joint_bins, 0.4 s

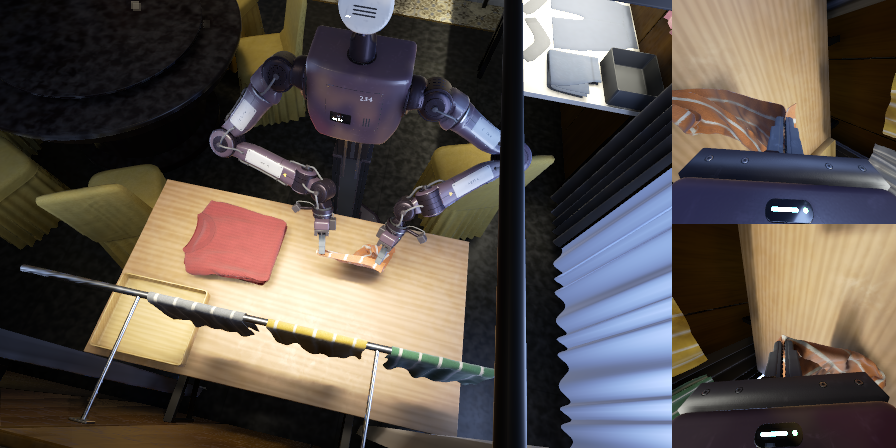R joints 29 38 -78 119 12 -72 -27, 433 -21 1046, 65 13 -75, -75 -10 -66, 3. L joints 19 67 -50 128 -34 -44 -6, 433 175 1057, 55 -20 -81, 73 -34 59, 2. Torso joints 940. Base. Camera 942 78 2265, -45 -5 -89, -20 98 4

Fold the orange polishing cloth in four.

161 145 108 146 122 127 106 13 128 134 134 143 141 117 135 1 128 128 128 128
